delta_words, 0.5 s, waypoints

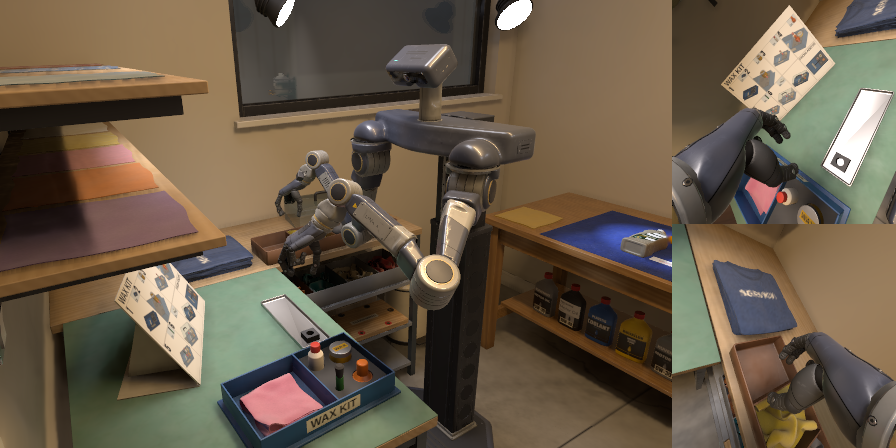R -191 588 1694, 0 100 0, -95 0 32, 55, tips 15 12 125, 24 82 126, 6 82 126, -10 40 66, -22 39 60. L -102 536 1095, 0 100 0, 100 0 0, 40, tips 15 -19 124, 24 -74 126, 7 -75 125, -10 -40 66, -21 -39 59. Base. Camera 1576, -1 35 94, 100 3 0

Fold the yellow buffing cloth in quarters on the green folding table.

R right 76 down 30 away 146 cw 25 open 1t500501500i500500500m500500500r500500500l500500500 L right 0 close 1t500500500i500500500m500500500r500500500l501500500 B500500500
